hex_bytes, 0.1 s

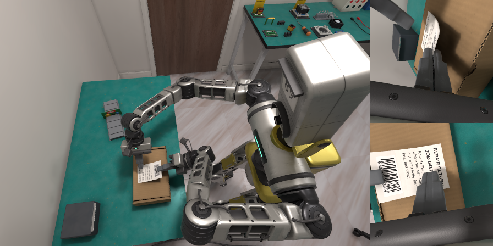R -158 766 245, 7 87 -49, -99 0 -14, 0. L -73 779 233, -87 47 -13, 46 88 6, 0. Base. Camera 894, 3 86 51, 100 -4 0

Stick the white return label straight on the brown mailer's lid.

7E47FE896800800800FFF801858812800800800FFF800800800
